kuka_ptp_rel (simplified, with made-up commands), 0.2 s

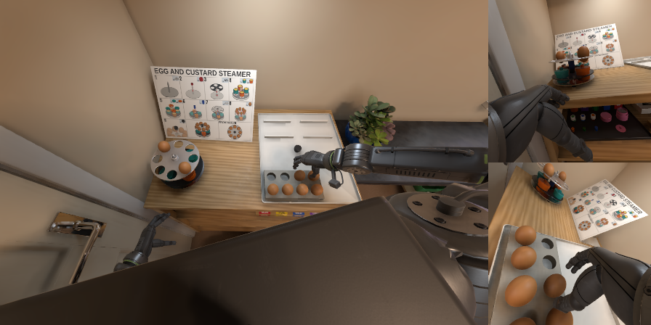R joints 52 94 -97 130 41 -20 26, 328 -309 80, 0 0 -100, 83 56 0, 52, tips 12 7 105, 20 72 105, 5 72 105, -8 34 55, -18 33 50. L joints -53 25 6 121 92 -18 -38, 264 216 9, 27 -57 -78, -96 -9 -27, 81, tips 13 10 103, 18 -89 104, 3 -90 105, -11 -90 102, -24 -88 86. Torso joints 798. Base. Head -15 60. Camera 114 -18 631, 48 -13 -87, -26 -97 0

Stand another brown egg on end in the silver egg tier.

R: PTP_REL {A1 -0.97, A2 -2.46, A3 -1.91, A4 -2.44, A5 -7.46, A6 1.45, A7 6.35}
R: GRIP(50.6)
R: SET_thumb({thumb_x 0.0, thumb_y 1.2, thumb_z 0.0})
R: SET_index({index_x 0.0, index_y -1.1, index_z 0.0})
L: PTP_REL {A1 -0.02, A2 -0.03, A3 0.03, A4 -0.01, A5 0.10, A6 -0.03, A7 -0.12}
